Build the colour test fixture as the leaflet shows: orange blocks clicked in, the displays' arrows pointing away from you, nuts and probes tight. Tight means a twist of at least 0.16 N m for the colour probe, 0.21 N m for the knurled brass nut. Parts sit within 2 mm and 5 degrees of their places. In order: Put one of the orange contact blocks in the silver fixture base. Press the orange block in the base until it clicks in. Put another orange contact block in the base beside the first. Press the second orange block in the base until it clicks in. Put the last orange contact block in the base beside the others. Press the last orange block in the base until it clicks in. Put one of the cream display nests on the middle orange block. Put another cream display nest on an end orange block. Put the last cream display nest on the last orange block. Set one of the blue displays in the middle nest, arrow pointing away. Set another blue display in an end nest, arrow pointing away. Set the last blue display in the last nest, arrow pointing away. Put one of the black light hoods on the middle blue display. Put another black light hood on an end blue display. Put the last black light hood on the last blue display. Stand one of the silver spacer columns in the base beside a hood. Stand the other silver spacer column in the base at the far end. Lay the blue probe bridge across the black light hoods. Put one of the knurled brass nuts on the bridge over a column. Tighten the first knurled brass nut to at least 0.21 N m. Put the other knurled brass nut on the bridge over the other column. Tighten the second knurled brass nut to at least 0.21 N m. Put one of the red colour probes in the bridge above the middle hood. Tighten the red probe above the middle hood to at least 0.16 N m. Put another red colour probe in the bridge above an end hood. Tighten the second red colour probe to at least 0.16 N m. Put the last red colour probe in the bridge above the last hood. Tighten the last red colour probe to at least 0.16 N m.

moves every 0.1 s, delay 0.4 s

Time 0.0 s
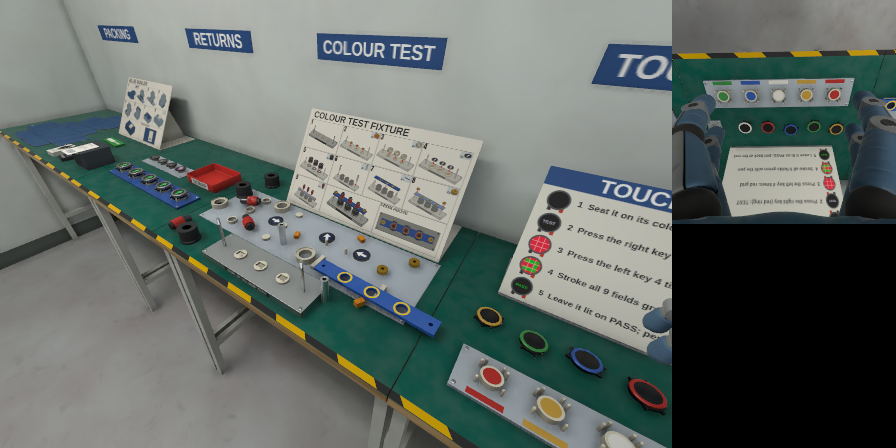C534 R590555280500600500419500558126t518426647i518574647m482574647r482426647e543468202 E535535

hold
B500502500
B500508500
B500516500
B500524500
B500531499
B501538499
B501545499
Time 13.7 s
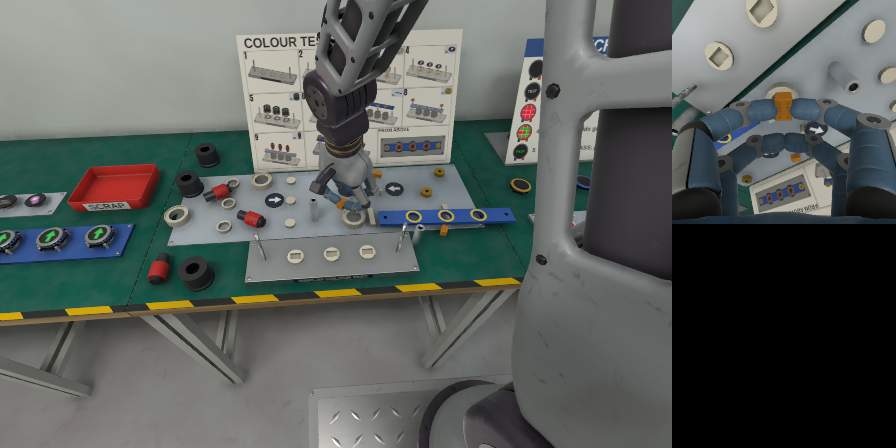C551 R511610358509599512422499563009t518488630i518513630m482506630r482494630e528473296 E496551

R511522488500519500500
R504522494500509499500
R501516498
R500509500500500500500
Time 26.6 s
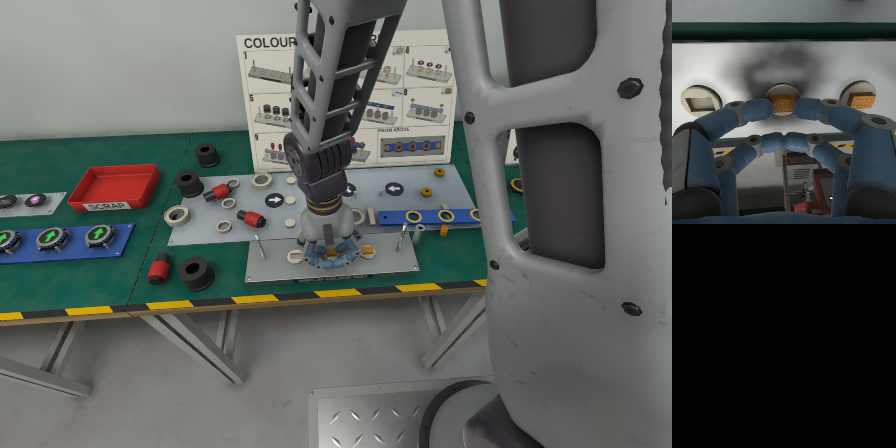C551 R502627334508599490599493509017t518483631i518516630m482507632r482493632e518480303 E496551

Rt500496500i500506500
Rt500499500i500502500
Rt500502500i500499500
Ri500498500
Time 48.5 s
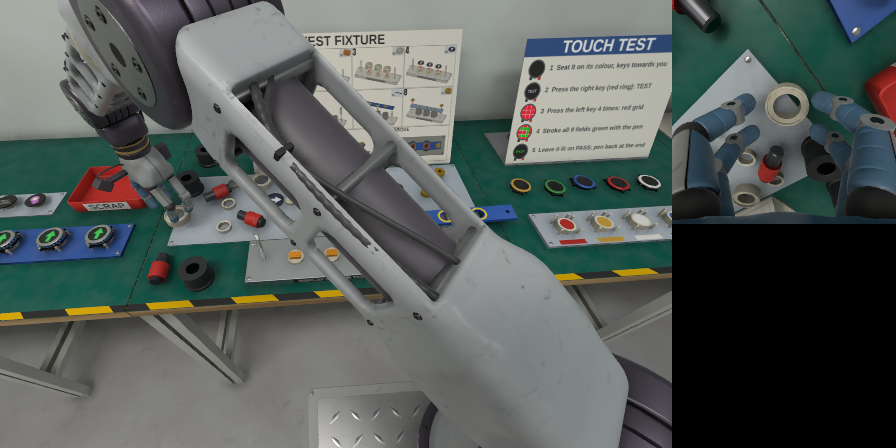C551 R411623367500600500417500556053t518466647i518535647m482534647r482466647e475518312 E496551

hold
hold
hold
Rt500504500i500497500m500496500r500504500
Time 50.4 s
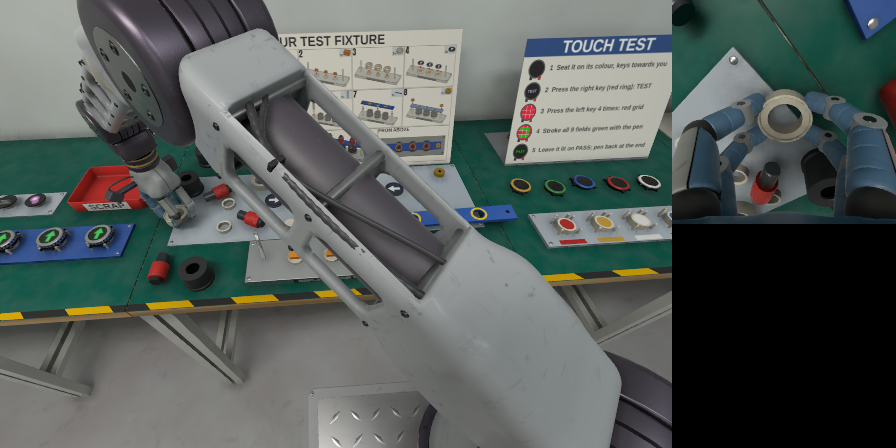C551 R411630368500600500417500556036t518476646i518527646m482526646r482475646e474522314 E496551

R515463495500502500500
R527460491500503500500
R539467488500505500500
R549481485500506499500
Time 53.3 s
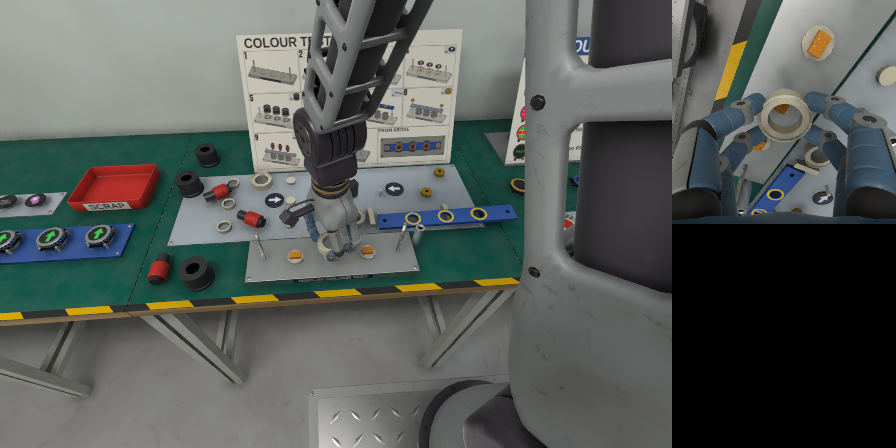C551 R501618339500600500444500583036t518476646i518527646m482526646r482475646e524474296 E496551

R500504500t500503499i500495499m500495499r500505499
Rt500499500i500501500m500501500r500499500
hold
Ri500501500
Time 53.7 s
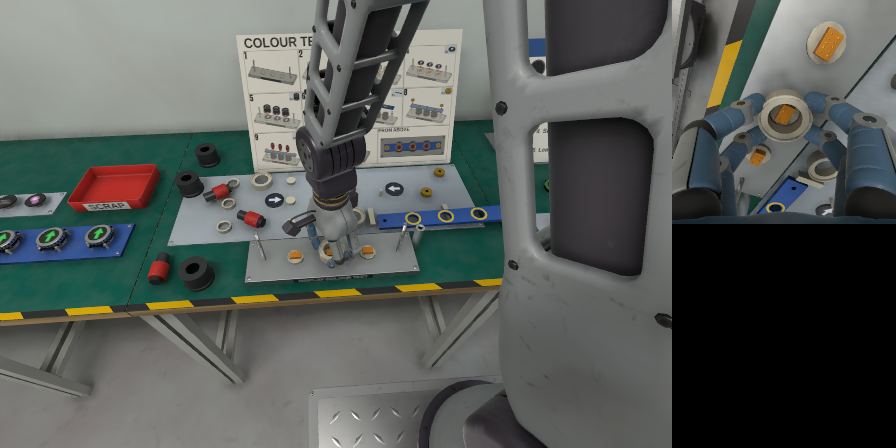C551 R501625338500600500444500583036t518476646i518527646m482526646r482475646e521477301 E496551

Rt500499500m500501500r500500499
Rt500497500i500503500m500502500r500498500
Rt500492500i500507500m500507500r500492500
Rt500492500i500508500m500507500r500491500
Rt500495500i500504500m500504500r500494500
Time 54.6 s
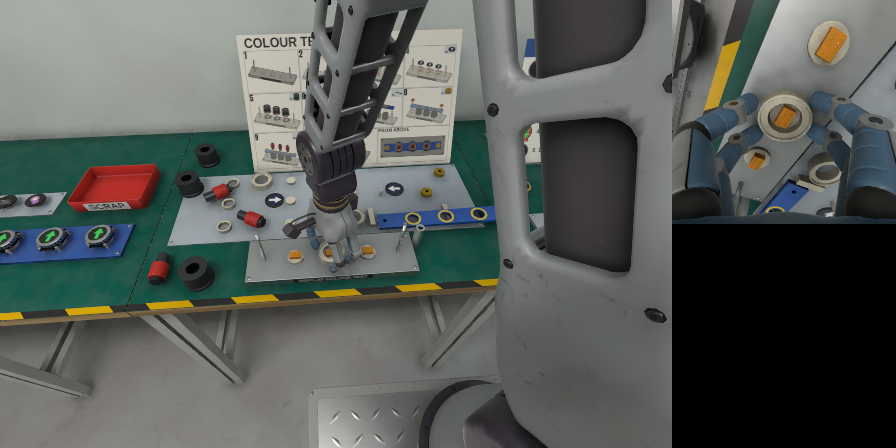C551 R501626338500600500444500583051t519467646i518534646m482533647r482468646e521478302 E496551

R500495500
R500488500
R501479501500501500500
R503474506500503500500
R508477519500510500500
R514484534500517500500
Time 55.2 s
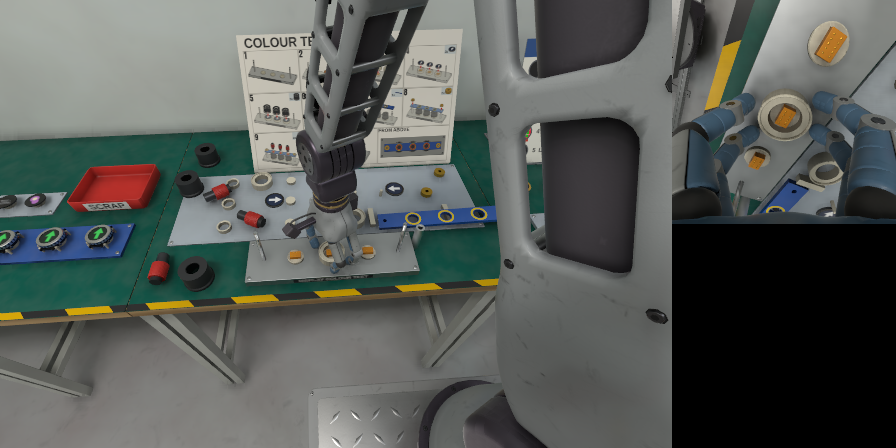C551 R501624338500600500444500583054t519465646i518535646m482535647r482465646e522476300 E496551

R519492543500521500500
R520499546500523500500
R518508542500521500500
R514513533500516499500
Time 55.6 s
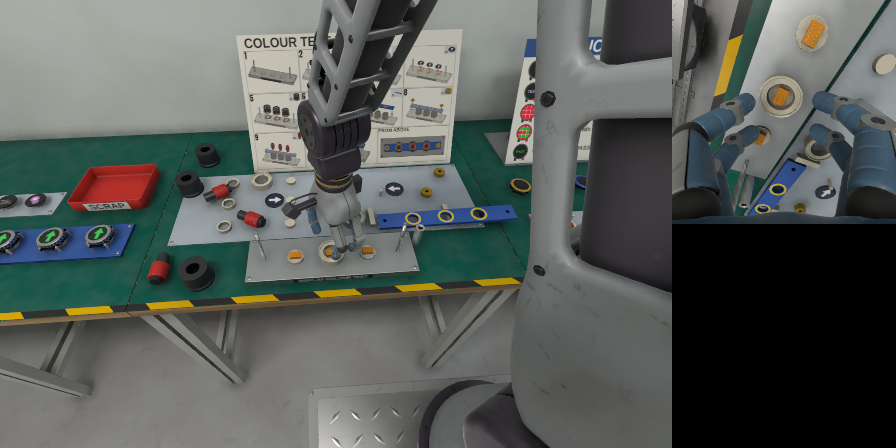C551 R503615342500600500450500587054t519465646i518535646m482535647r482465646e526473295 E496551

R509514520500510499500
R504512510501505500500
R501507503
hold
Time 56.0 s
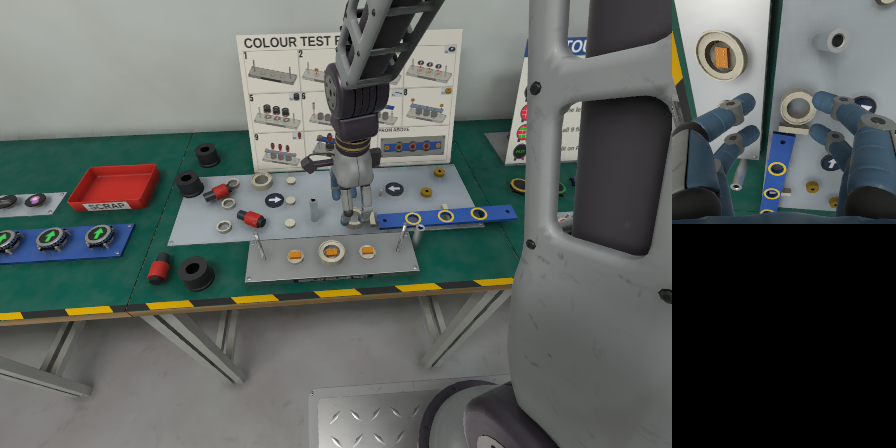C551 R511615361500600500480500598054t519465646i518535646m482535647r482465646e530477305 E496551

R500500500500500500500
hold
R500501500
R500505498
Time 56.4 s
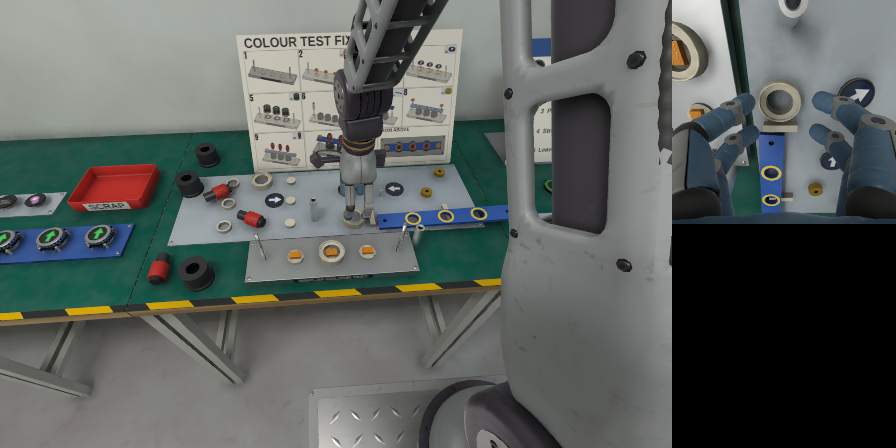C551 R514620366500600500490500599054t519465646i518535646m482535647r482465646e530481311 E496551

R500511497
R500516497
R499519497
R499517498
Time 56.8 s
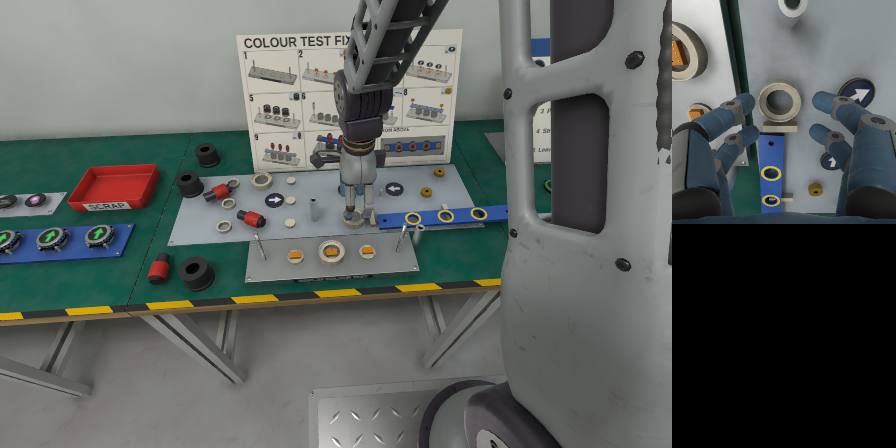C551 R514620366500600500490500599054t519465646i518535646m482535647r482465646e530481311 E496551

R500511500
R500505500
hold
R500500500
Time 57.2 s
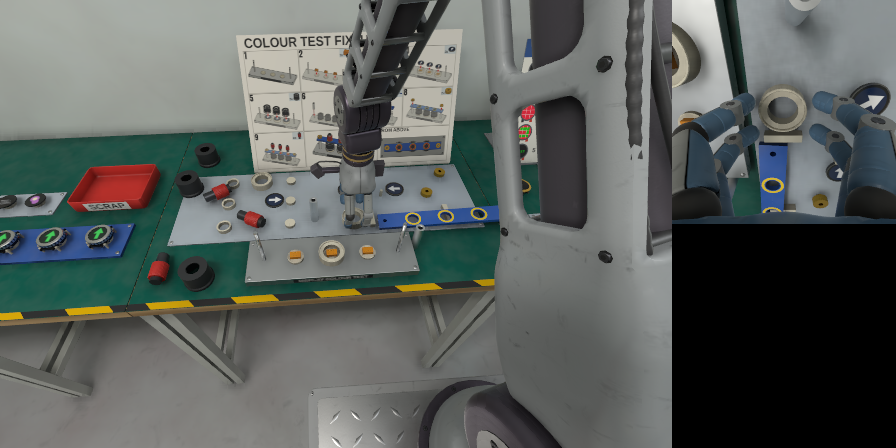C551 R514626365500600500490500599054t519465646i518535646m482535647r482465646e528484315 E496551

hold
Rt500502500i500499500m500498500r500501500
Rt500505500i500495500m500495500r500505500
hold
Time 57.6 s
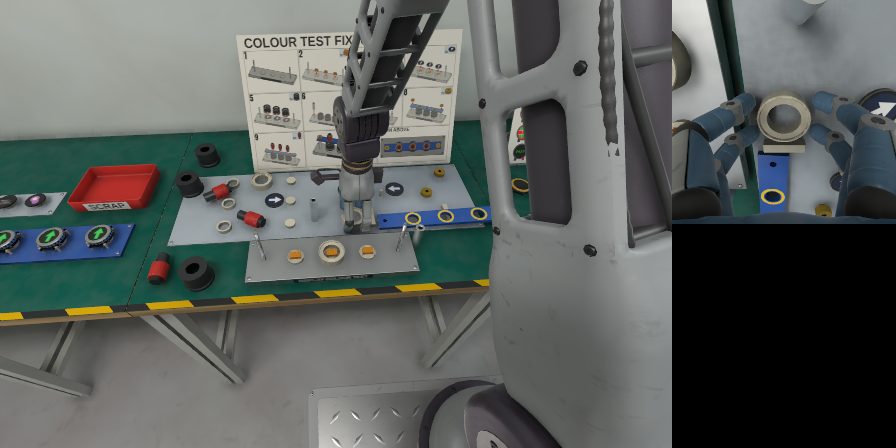C551 R514629365500600500490500599054t519465646i518535646m482535647r482465646e528486317 E496551

Rt500505500i500495500m500495500r500505500
Rt500505500i500495500m500495500r500505500
Rt500505500i500495500m500495500r500504500
Rt500502500i500495500m500499500r500504500
Ri500499500m500498500r500501500
Rt500506498i500492498m500490497r500508498
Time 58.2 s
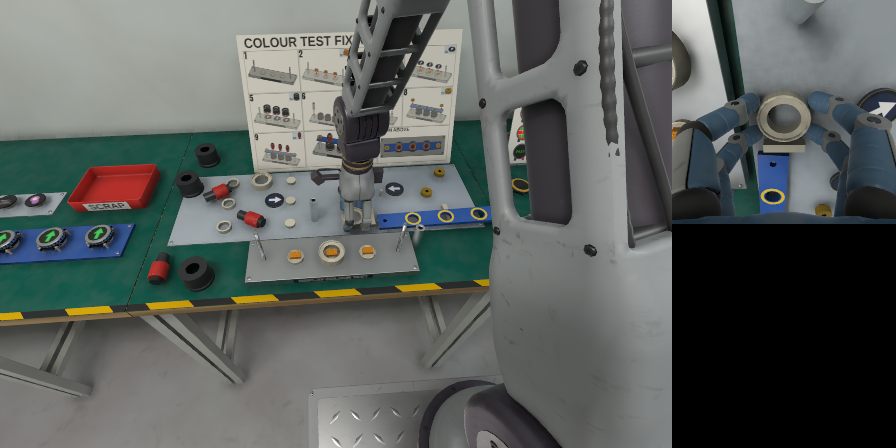C551 R514629365500600500490500599045t519470647i518531646m482530647r482470646e528486317 E496551

Rt500512497i500485496m500482495r500515496
Rt500515496i500480494m500478493r500520494
Rt500514496m500480494
R500499500
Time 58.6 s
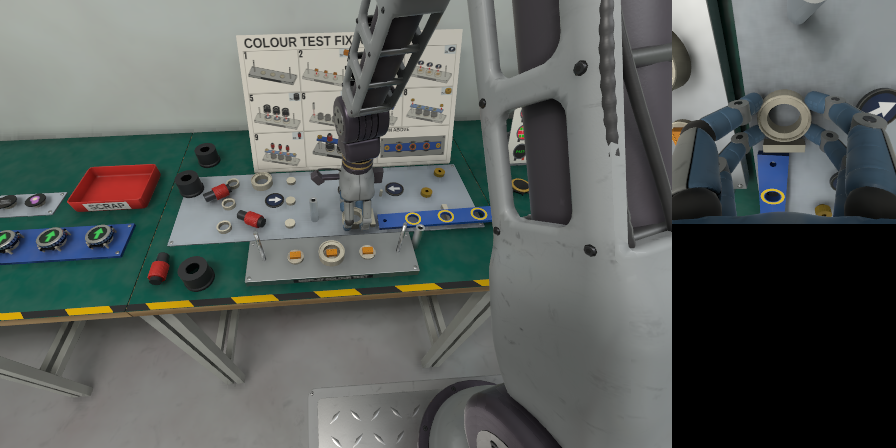C551 R514629365500600500490500599039t519473647i518528647m482528647r482472646e528486317 E496551

R500494500
R500487498
R503482490500497500500
R505479480500494500500
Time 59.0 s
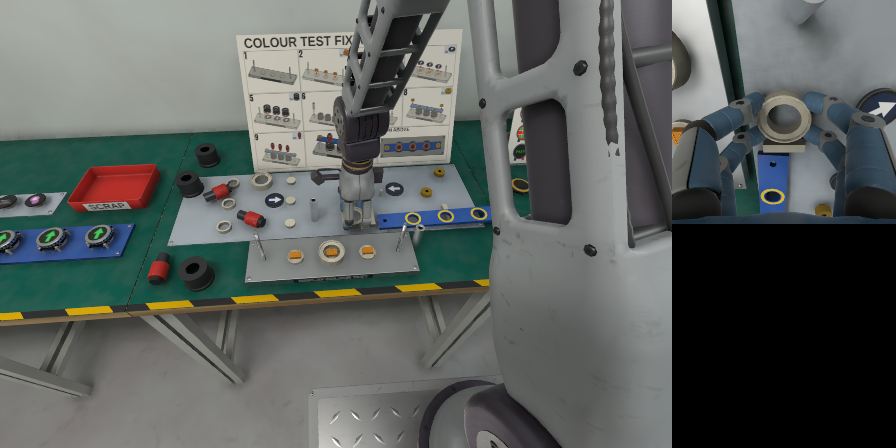C551 R514629365500600500490500599035t519475646i518525646m482526646r482474646e528486317 E496551

R509478466500491500500
R511480456500489500500
R511484455499488500500
R510491461499490499500
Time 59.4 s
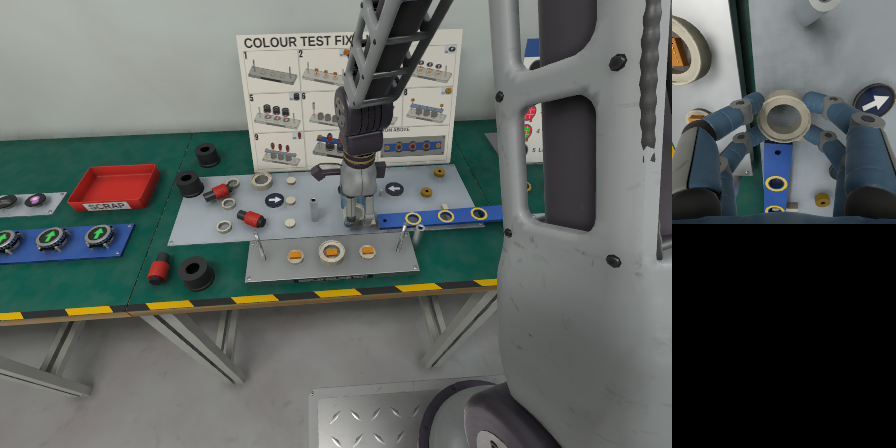C551 R515623362500600500487500599035t519475646i518525646m482526646r482474646e529482313 E496551

R506502476499494499500
R502509491
R501508498
hold
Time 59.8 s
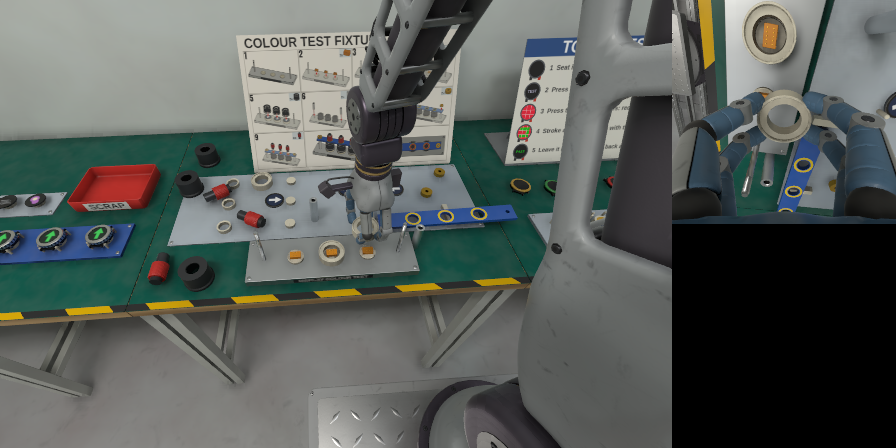C551 R519615342500600500470500595035t519475646i518525646m482526646r482474646e534471295 E496551

hold
hold
R500506500
R500512500
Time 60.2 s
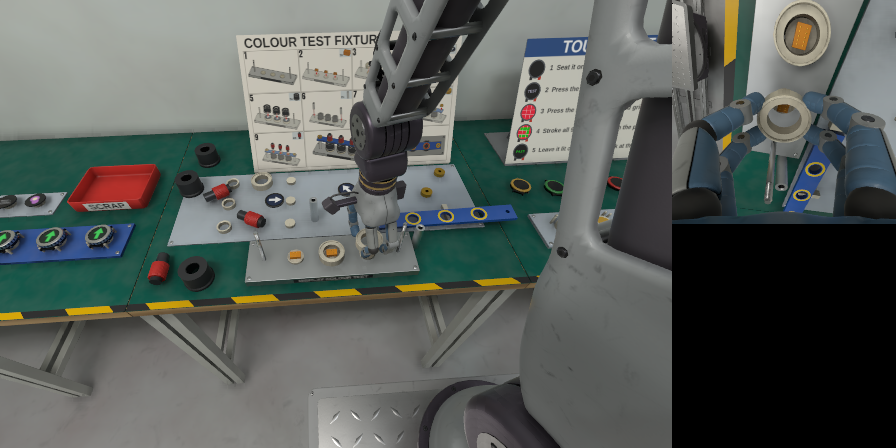C551 R520618340501600499468501595035t519475646i518525646m482526646r482474646e533472296 E496551

R500515500
R500515500500500501500
R500513500
R500509500t499510497i500486496m500485496r500514496
R500505500t500503499i500495499m500495499r500505499
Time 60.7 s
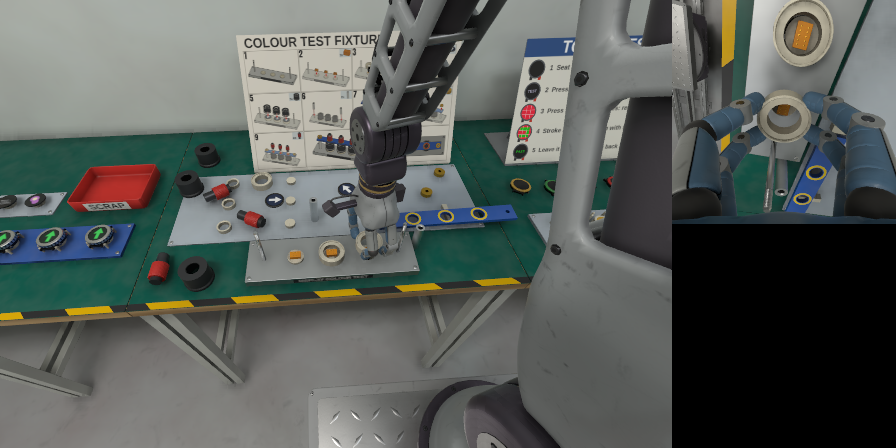C551 R520620340501600499468501595035t519475646i518525646m482526646r482474646e533473298 E496551

Rt500499500i500501500m500501500r500499500
hold
Rt500499500i500501500
Rm500501500r500499500
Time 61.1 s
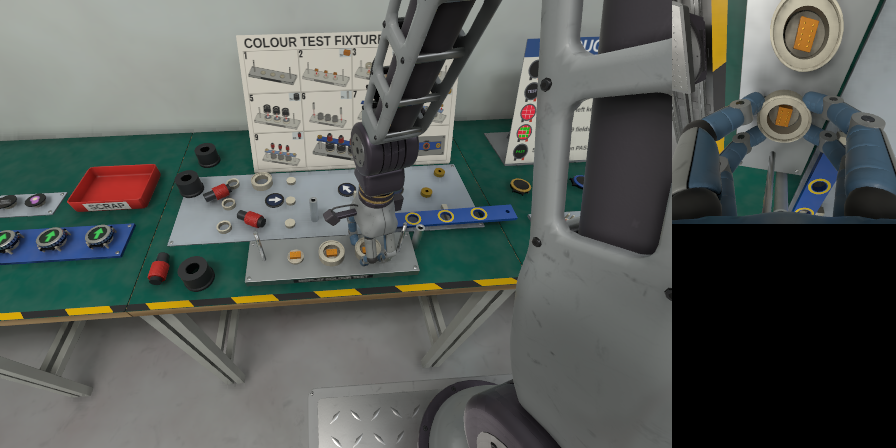C551 R520626340500600499468501595035t519475646i518526646m482526646r482474646e531476303 E496551

Rt500497500i500502500m500503500r500498500
Rt500493500i500507500m500507500r500493500
Rt499493500i500508500
Ri500505500m500504500
Rr500498500
hold
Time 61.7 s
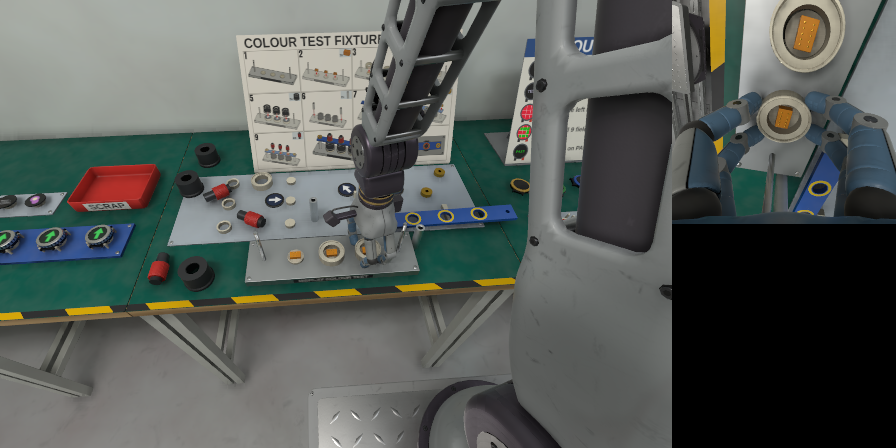C551 R520626340500600499468501595042t519471646i518529646m482530646r482471646e531476304 E496551

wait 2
R500493500
R500485500
R498476502500498500500
R494470505500496500500
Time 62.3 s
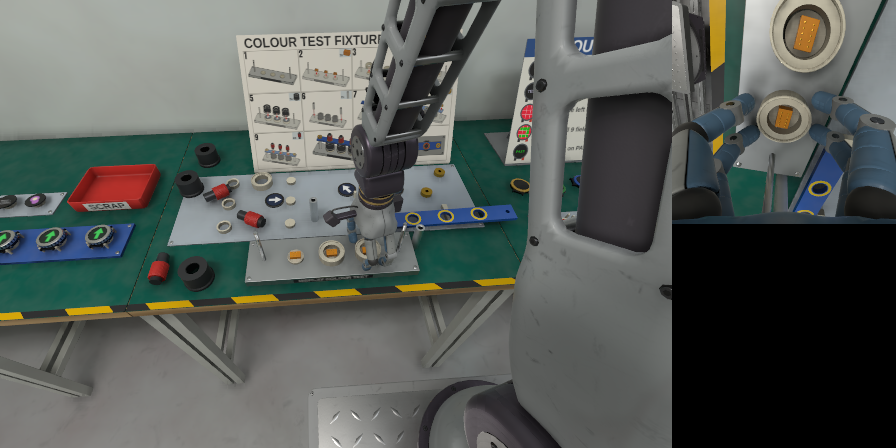C551 R520626340500600499468501595054t518465646i518534646m482534646r482466646e531476304 E496551

R482468514500491500500
R471472525500485500500
R462483533500480500500
R457494537500478500500
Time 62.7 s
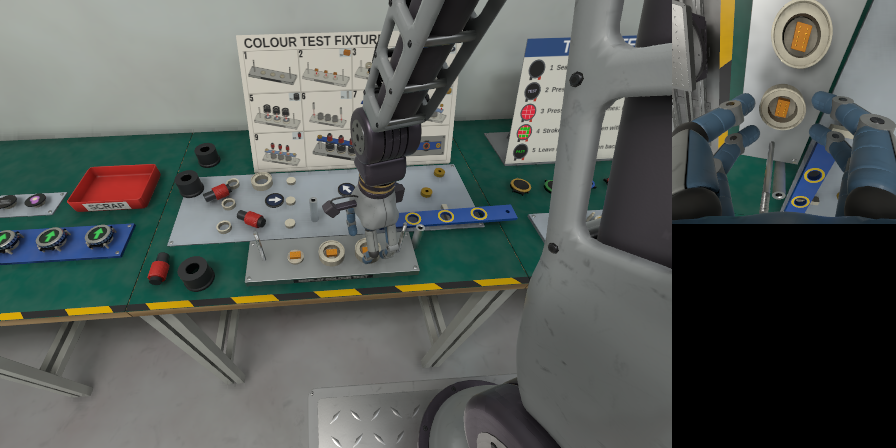C551 R519618340500600499466501594054t518465646i518534646m482534646r482466646e533473298 E496551

R455500539500477500500
R455500538500477500500
R455500538501477500500
R455500538501477501500
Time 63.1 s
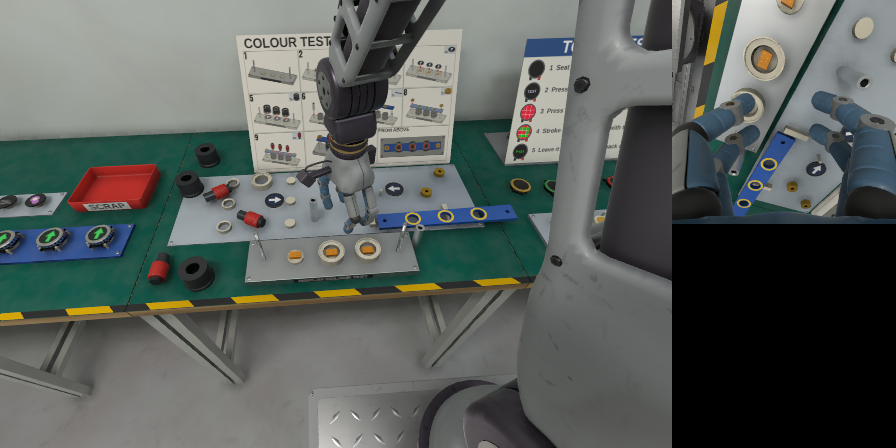C551 R506608352500600500444500583054t518465646i518534646m482534646r482466646e530472295 E496551

R455500539500477501500
R455500539500477500500
R455502538501477500500
R456506537501477501500
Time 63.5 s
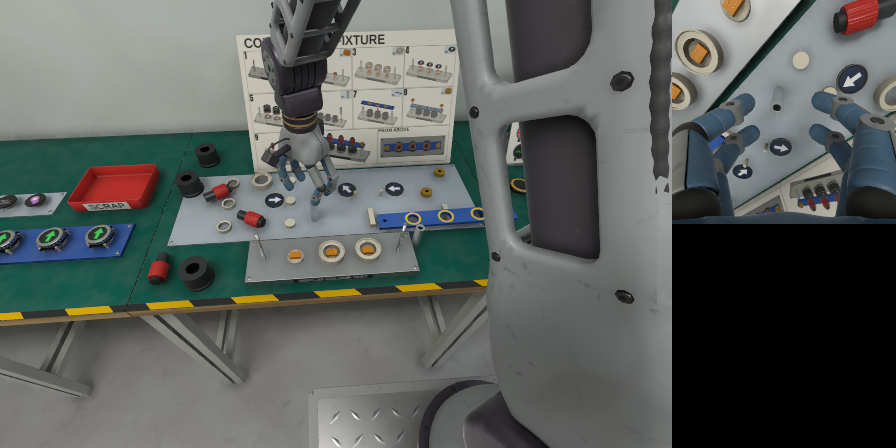C551 R484608371500600500417501555054t518465646i518534646m482534646r482466646e517483308 E496551

R463516532501481501500
R471524525501485501500
R482522515500491500500
R492516508500496500500
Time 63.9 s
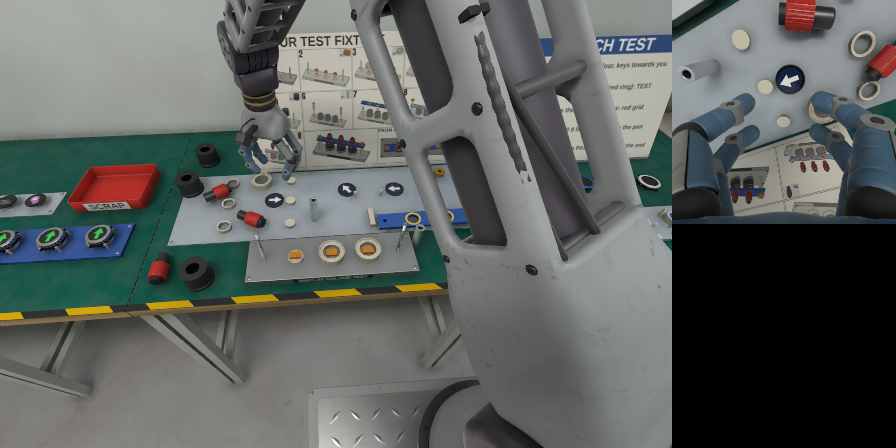C551 R467609386501600500404501527054t518465646i518534646m482534646r482466646e509493317 E496551

R497508503501498501500
hold
hold
R501506501
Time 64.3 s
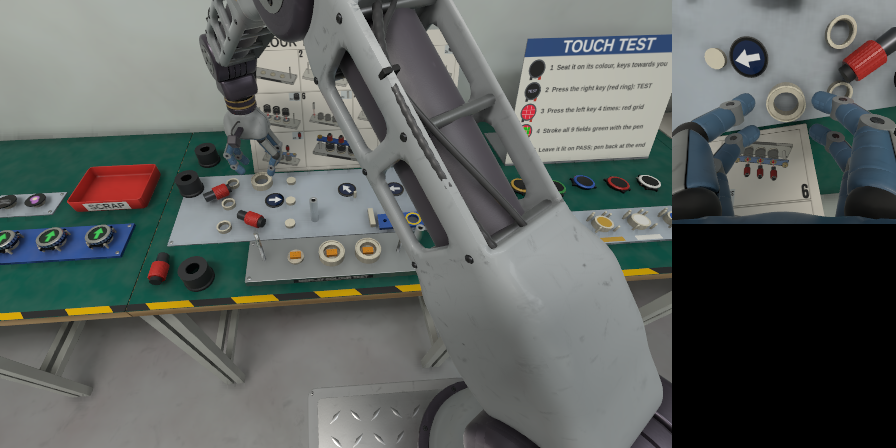C551 R456618396501600499400501508054t518465646i518534646m482534646r482466646e500507326 E496551

R501512501
R501519502
R500521502
R500518502
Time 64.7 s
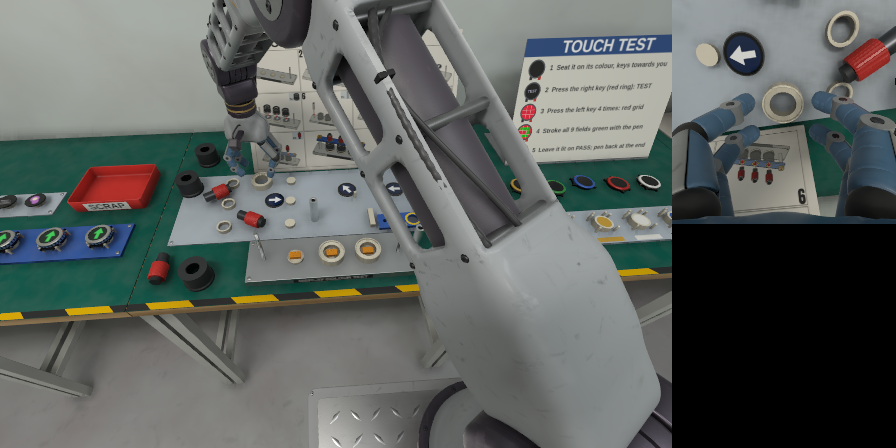C551 R456620397500600500400500507054t518465646i518534646m482534646r482466646e499509327 E496551

R500511500
R500505500
R500502500
hold
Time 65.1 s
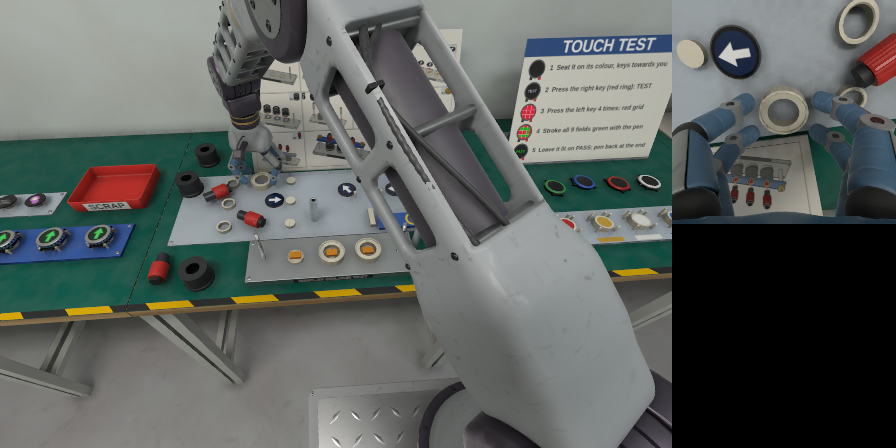C551 R456627397500600500400500507054t518465646i518534646m482534646r482466646e498513329 E496551

hold
Rt500501500i500498500m500499500r500501500
Rt500505500i500495500m500495500r500505500
hold
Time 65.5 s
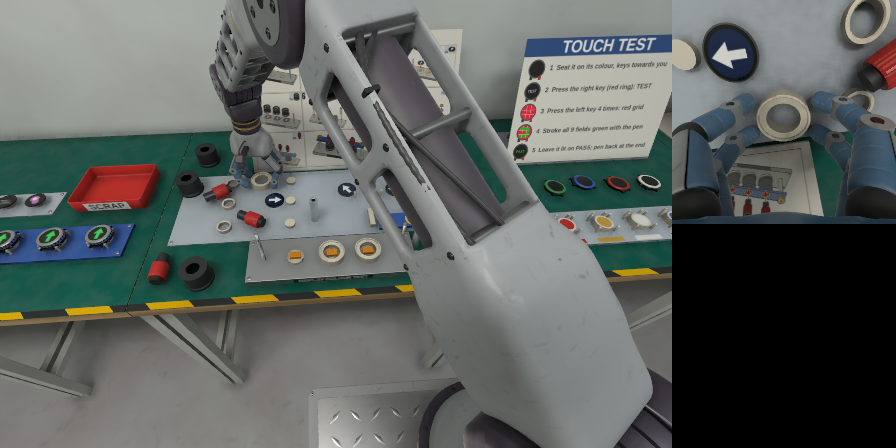C551 R456629397500600500400500507054t518465646i518534646m482534646r482466646e498514330 E496551

Rt500505500i500495500m500495500r500505500
Rt500505500i500495500m500495500r500505500
Rt500505500i500495500m500495500r500505500
Rt500505500i500495500m500495500r500505500
Rt500502499i500495499m500496499r500504499
Rt500507498i500487497m500488497r500512497
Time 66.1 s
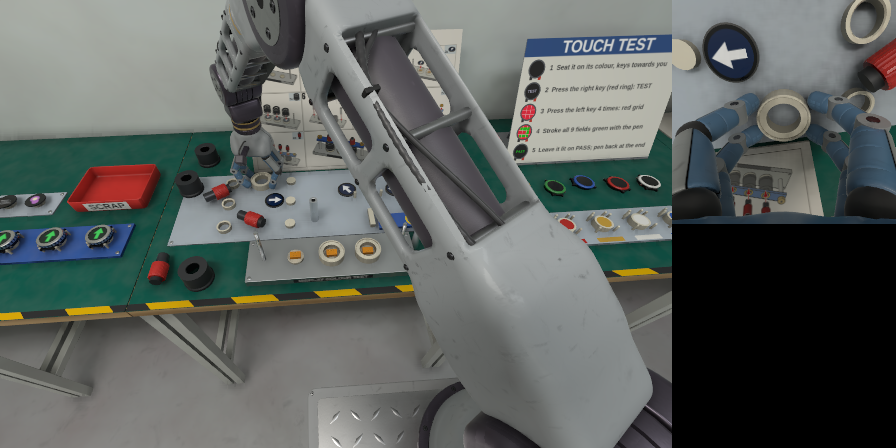C551 R456629397500600500400500507044t518470646i518530647m482530646r482470646e498514330 E496551

Rt500513496i500480494m500481494r500519494
Rt500514496i500480494m500480494r500520494
Rm500482494
R500499500i500481494
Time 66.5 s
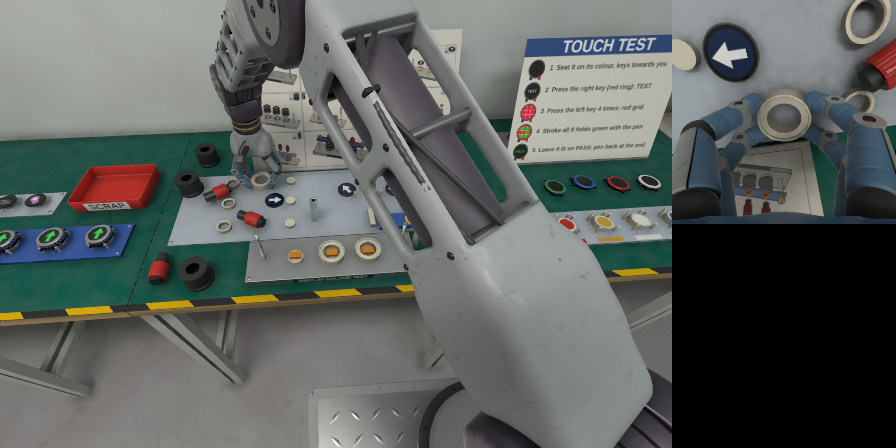C551 R456629397500600500400500507038t518473646i518527647m482527646r482473646e498514330 E496551

R500493500
R501487498500501500500
R505484489500505500500
R510483477500510500500
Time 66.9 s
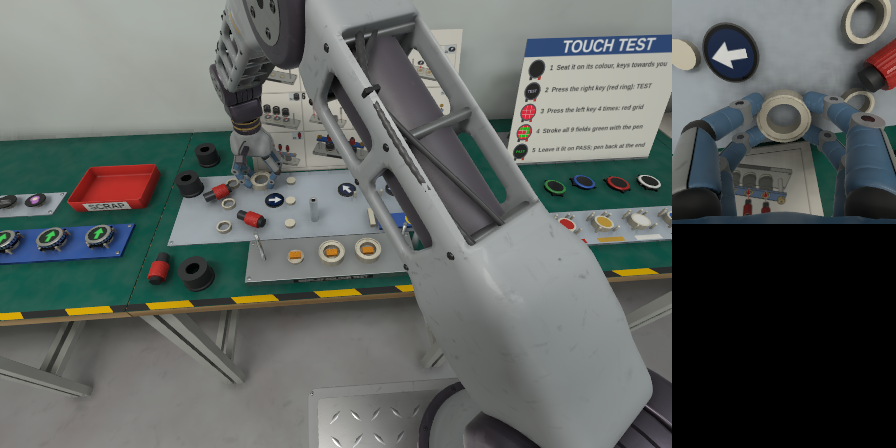C551 R456629397500600500400500507036t519474646i518526646m482526646r482474646e498514330 E496551

R516485464500516500500
R521489454500520500500
R523491449499522500500
R523491448499522499500
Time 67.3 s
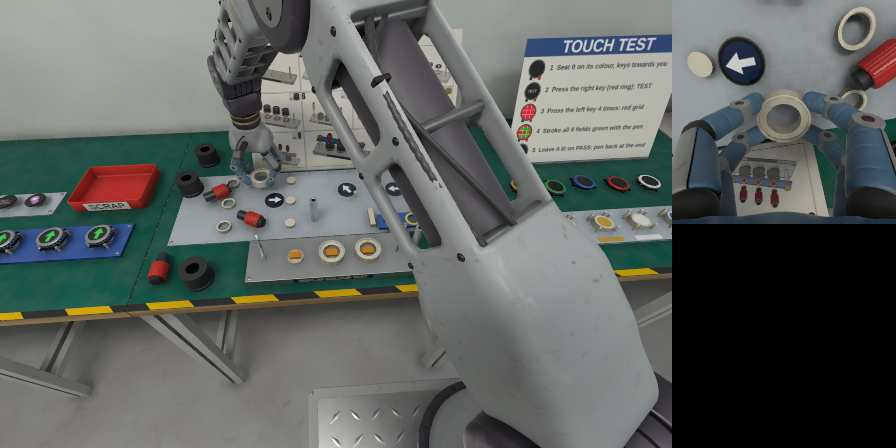C551 R458624394500600500401500512036t519474646i518526646m482525646r482474646e499510327 E496551

R523492448499522499500
R523491448499522500500
R523491449499523500500
R523492450499522500500
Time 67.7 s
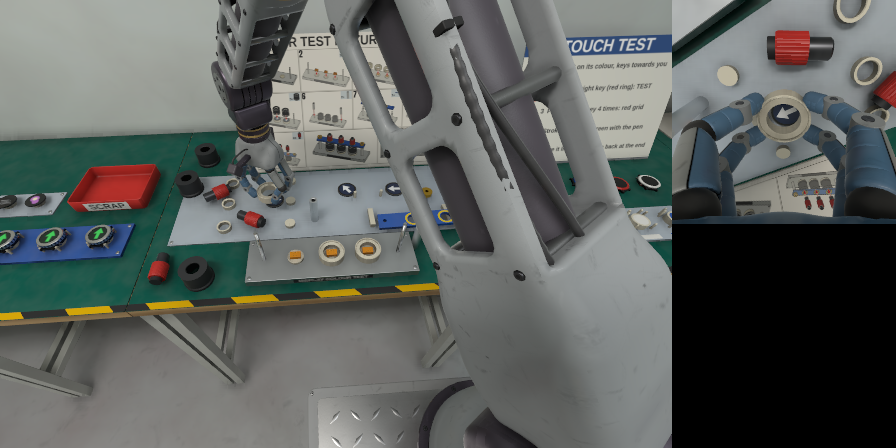C551 R466619374500600500409500541036t519474646i518526646m482525646r482474646e505494316 E496551

R521496454499520499500
R518500461500517499500
R510507476500510500500
R504510491499504500500
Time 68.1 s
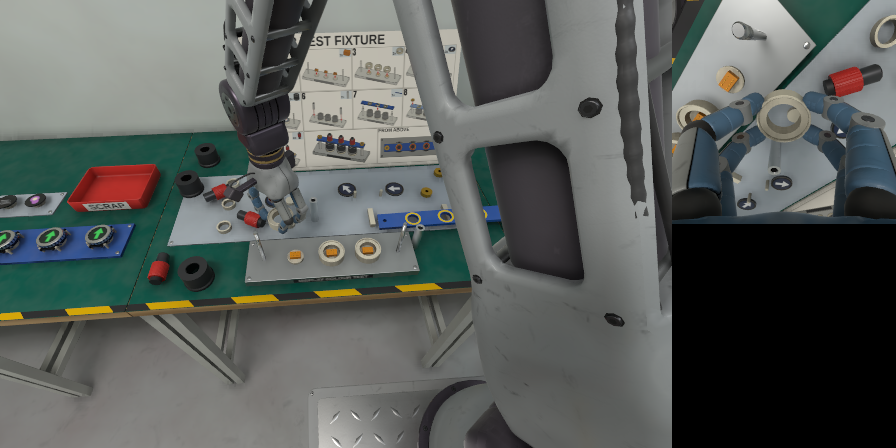C551 R476615351500600500428500569036t519474646i518526646m482525646r482474646e511481302 E496551

R501509499
hold
R500500500
hold
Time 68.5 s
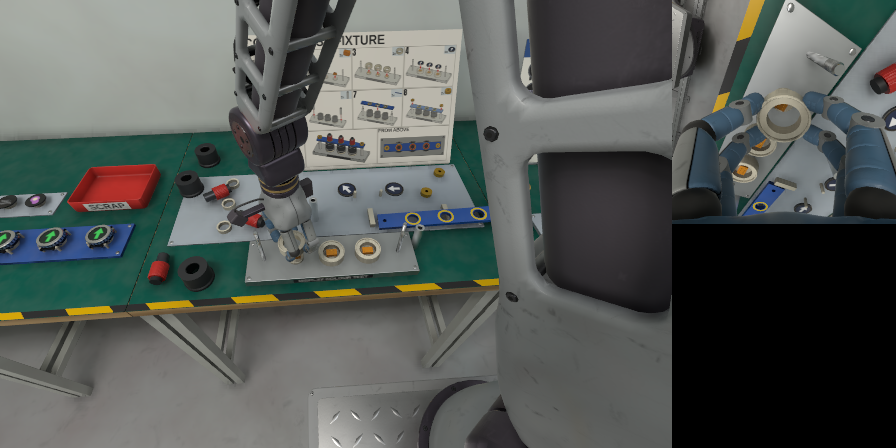C551 R482616337500600501444500583036t519474646i518526646m482525646r482474646e515475293 E496551

R500500500
R500505501
R500511501
R501515501
R501515501
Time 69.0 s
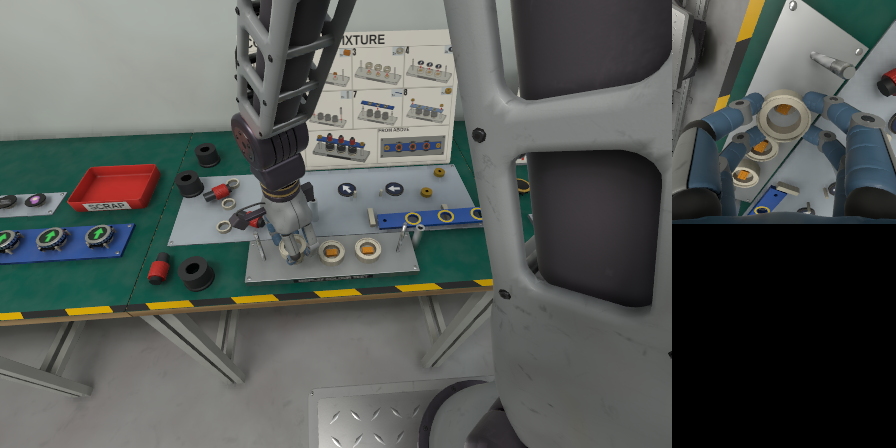C551 R482618337501600500444501583036t519474646i518526646m482525646r482474646e514476295 E496551

R500512501500500501500
R500509500t500509497i500486496m500487496r500514496
R500505500t500503499i500495499m500495499r500505499
Rt500499500i500501500m500501500r500499500
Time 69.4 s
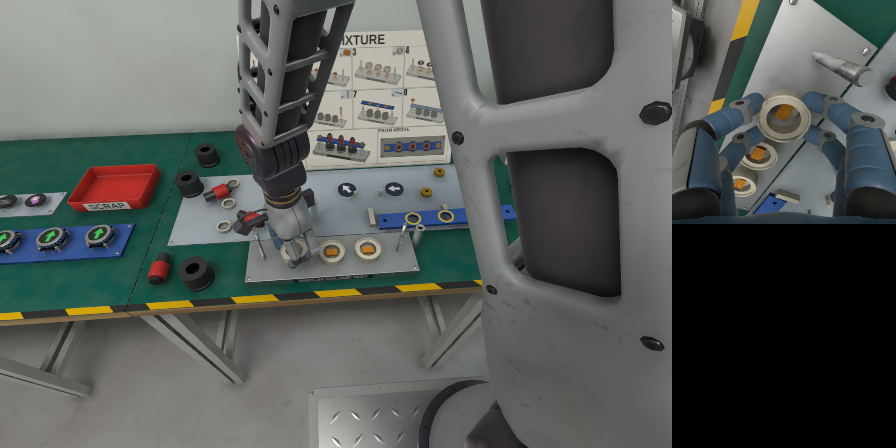C551 R483623337501600500444501583036t519474646i518526646m482525646r482474646e512478297 E496551

hold
Rt500499500
Ri500501500m500501500r500499500
Rt500497500i500503500m500503500r500498500
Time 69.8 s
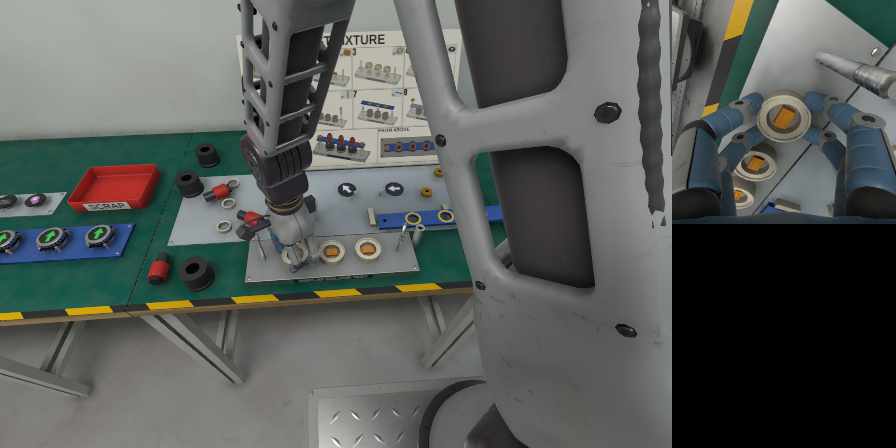C551 R483626337500600500444500583037t519474646i518526646m482526646r482473646e511480300 E496551

Rt500493500i500507500m500507500r500493500
Ri500507500r500493500
Ri500504500r500496500
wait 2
R500494500
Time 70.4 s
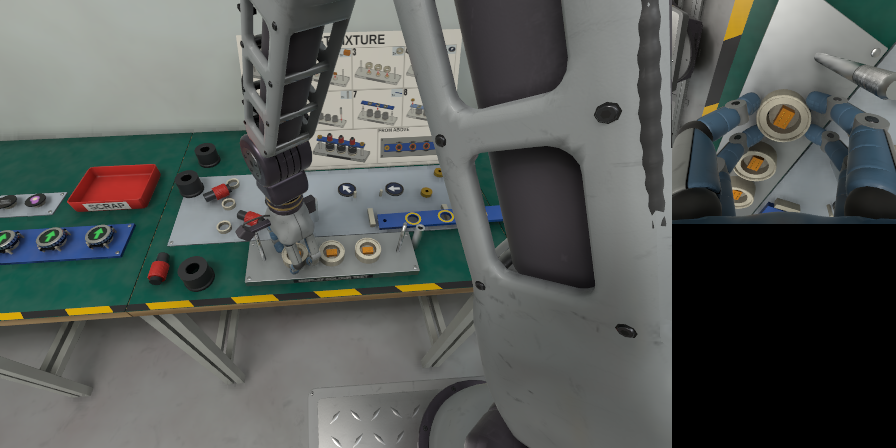C551 R482626337500600500444500583045t519469646i518530646m482530646r482470646e511480300 E496551

R500486500t499501500i500498500m500499500r500501500
R499477502500501500500t499505500i500495500m500495500r500505500
R497473507500504500500
R491477523500511500500t500505500i500495500m500495500r500505500
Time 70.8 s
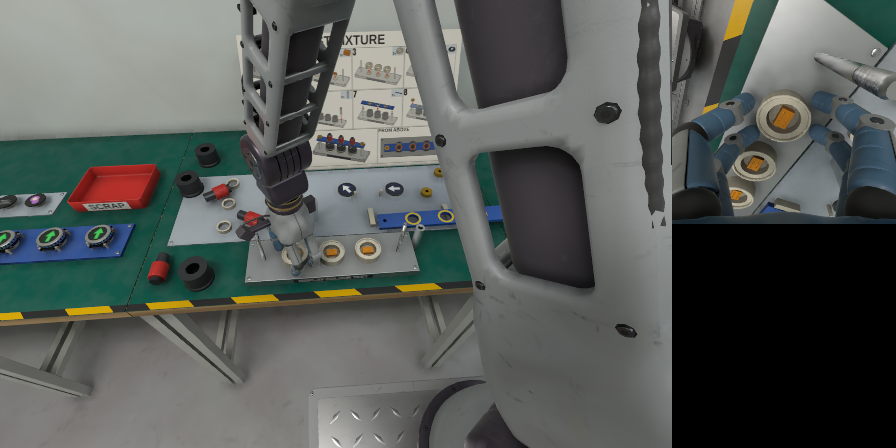C551 R483625337500600500444500583053t519465646i518534646m482534646r482465646e511480300 E496551

R485486540500519499500t500505500i500496500m500495500r500504500
R481495550499523499500t500502500m500497500
R479499552500524500500t500506499i500490498m500491498r500509498
R479500553501525500500t500501500i500499500m500499500r500502500
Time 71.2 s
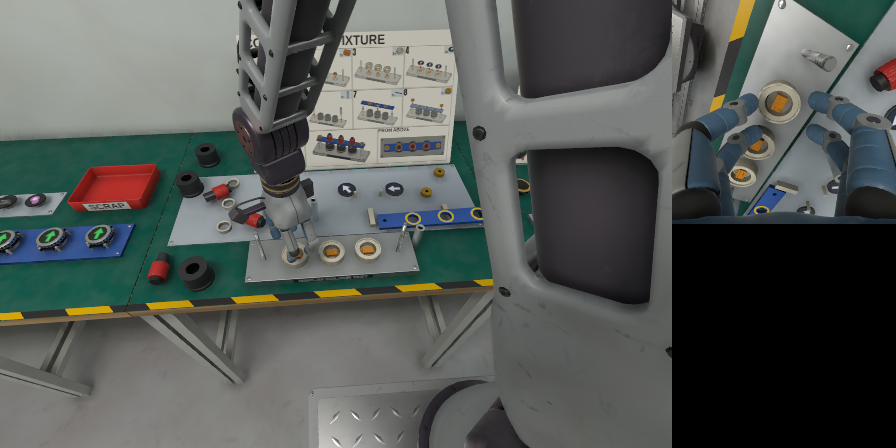C551 R481616340500600500448500585045t518469646i518530647m482530646r482469646e515477295 E496551

R480500552501525500500t500504499i500494499m500494499r500505499
R482507546501522500500t500499501i500503501m500503501r500498501
R485514537501517501500i500503501r500498501
R490515523501511501500
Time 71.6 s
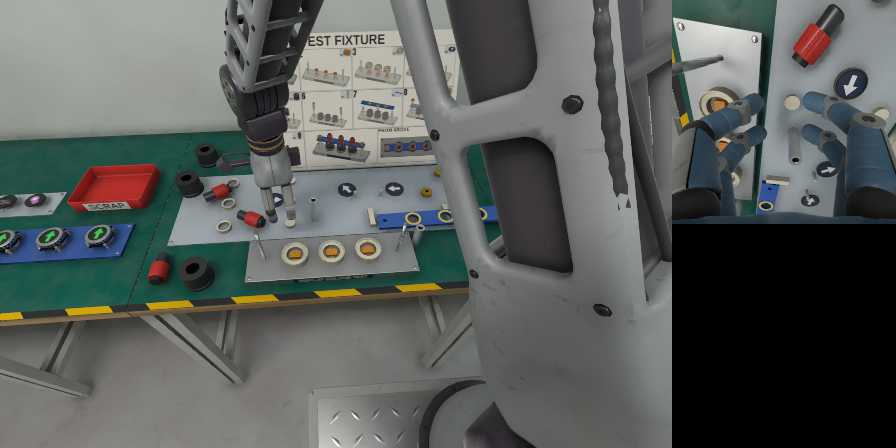C551 R473613362500600499480501598034t518474646i518524646m482524646r482475646e511483304 E496551

R496513512501506500500
R499507504
R500503501
hold
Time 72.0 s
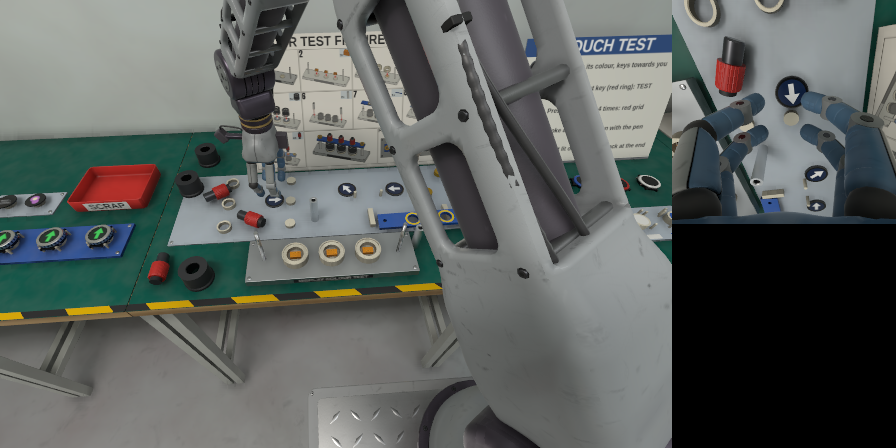C551 R466617380500600500510500599035t518474647i518525647m482525646r482475646e506494316 E496551

hold
R500506499
R500512499
R500518500
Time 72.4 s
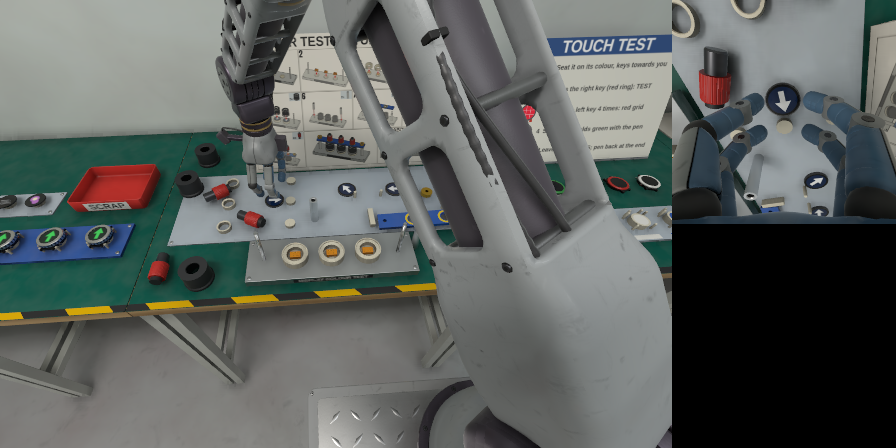C551 R466620382500600500513500599037t518474647i518526647m482526646r482474647e505497319 E496551

R501520500
R501517500
R500511500
R500506500
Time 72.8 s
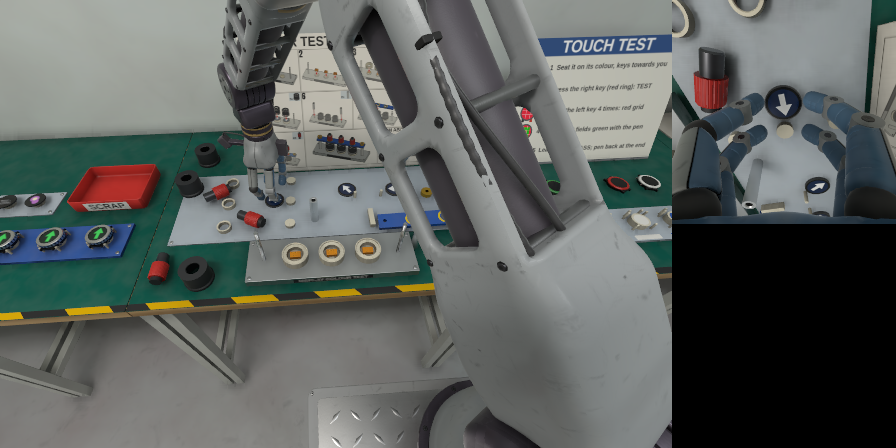C551 R466623382500600500513500599037t518474647i518526647m482526646r482474647e504498320 E496551

hold
hold
hold
Rt500503500i500498500m500499500r500502500
